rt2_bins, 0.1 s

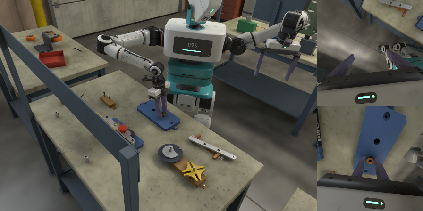R 375 -104 41, 8 16 -98, -90 43 0, 36. L 296 393 312, 0 0 -100, 0 -100 0, 128. Base. Camera 1364 60 862, -78 -15 -61, -21 98 3

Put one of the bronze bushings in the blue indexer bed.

0 128 129 131 119 132 128 173 128 128 128 128 128 128 0 128 128 128
